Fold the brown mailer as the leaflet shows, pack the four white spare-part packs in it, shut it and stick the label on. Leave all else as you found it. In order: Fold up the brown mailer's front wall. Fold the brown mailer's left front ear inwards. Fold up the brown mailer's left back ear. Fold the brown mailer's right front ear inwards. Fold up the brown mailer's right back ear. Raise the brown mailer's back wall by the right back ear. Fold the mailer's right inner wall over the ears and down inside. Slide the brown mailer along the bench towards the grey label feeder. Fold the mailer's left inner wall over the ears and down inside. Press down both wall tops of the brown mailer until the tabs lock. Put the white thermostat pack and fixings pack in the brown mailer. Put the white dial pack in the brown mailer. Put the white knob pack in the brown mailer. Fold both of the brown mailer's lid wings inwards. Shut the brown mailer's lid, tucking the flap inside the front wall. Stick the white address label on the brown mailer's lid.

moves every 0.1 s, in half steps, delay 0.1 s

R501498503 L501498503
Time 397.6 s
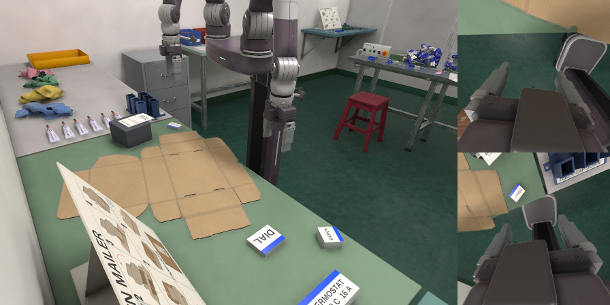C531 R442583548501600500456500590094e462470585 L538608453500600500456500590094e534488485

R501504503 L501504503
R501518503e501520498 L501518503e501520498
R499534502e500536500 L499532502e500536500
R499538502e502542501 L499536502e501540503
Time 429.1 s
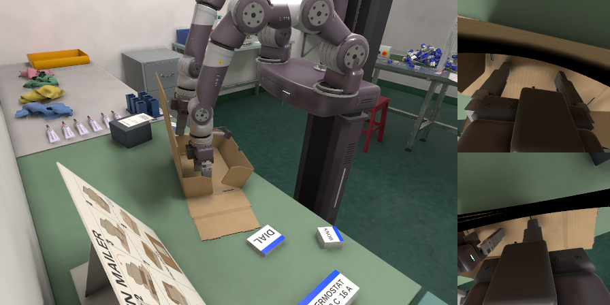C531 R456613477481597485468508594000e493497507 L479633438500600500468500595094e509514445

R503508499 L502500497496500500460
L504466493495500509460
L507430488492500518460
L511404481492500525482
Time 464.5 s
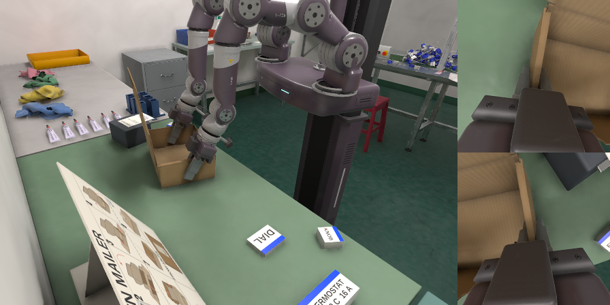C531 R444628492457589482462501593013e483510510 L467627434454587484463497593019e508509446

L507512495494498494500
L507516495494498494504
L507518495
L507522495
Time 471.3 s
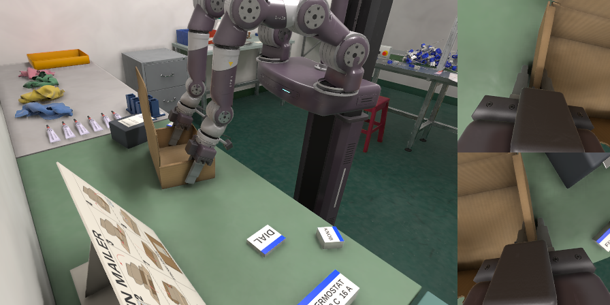C531 R445630493458590488462495592019e482512508 L468630433459589482462501592024e507512447

R498528503495500509500 L504532493489500503500
R499524502493500508500 L504530493491500504500
R499522502493500508500 L503530495493500505500
hold
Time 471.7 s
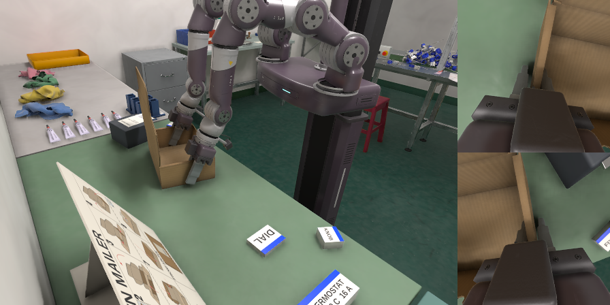C531 R445630493459590487462496592019e482512509 L469631433462590479462505592024e506512448

L502530497493500508495
hold
hold
hold
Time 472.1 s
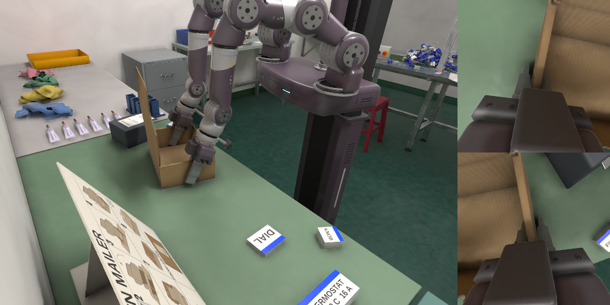C531 R445630492458590486462497592019e482512509 L469631433461590478462506592019e506512448

hold
R499514502496500507507 L500516500499500509507
R500504500494500506500 L498502503503500511500
R499490497493500505500 L496486502503500511500
R499478497493500505500 L496474502501500510500
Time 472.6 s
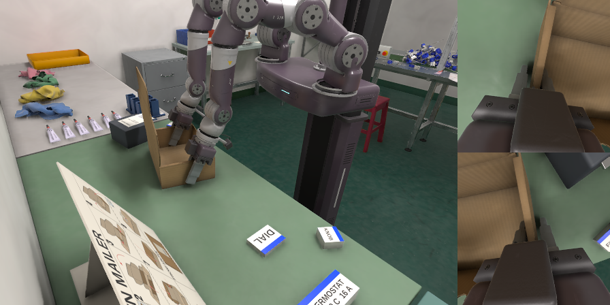C531 R445629492458590484462498593026e483511510 L468630433460590482462502592026e507510447

R499478497 L498478503
L502490504
R502498501
hold
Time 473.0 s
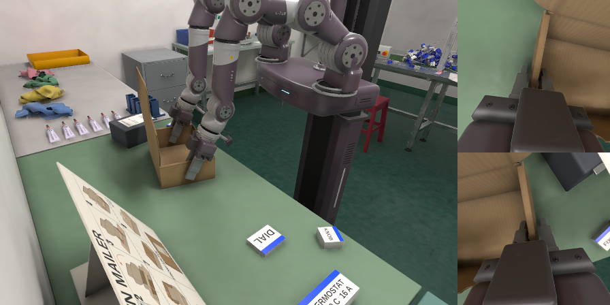C531 R444626492457588483462500593026e484508510 L468627434457588481462501592026e508508448

R500496500498500499500 L500496500502500501500
R500468500501498491500 L500464500504502500500
R502442501500498484500 L500436500506502497500
R502452501501500487500 L503450499
